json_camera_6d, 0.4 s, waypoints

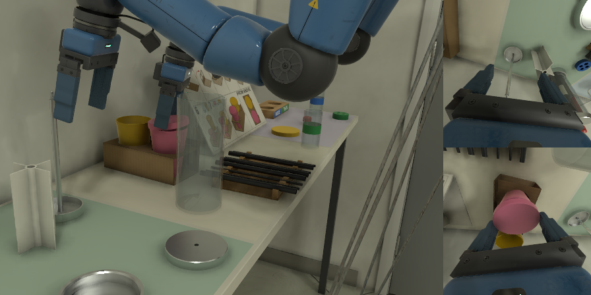R -122 -67 957, -25 92 30, -11 28 -95, 89. L -226 -67 699, -27 90 33, -22 28 -94, 94. Base. Camera 362, 4 -95 -30
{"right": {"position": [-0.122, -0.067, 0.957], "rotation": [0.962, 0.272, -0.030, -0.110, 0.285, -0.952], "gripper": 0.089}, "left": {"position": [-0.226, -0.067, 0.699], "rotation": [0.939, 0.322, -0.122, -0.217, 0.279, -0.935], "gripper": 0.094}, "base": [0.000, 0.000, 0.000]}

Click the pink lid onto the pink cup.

{"right": {"position": [-0.120, -0.058, 0.959], "rotation": [0.916, 0.400, 0.015, -0.109, 0.286, -0.952], "gripper": 0.079}, "left": {"position": [-0.226, -0.067, 0.699], "rotation": [0.939, 0.322, -0.122, -0.217, 0.279, -0.936], "gripper": 0.094}, "base": [0.000, 0.000, 0.000]}
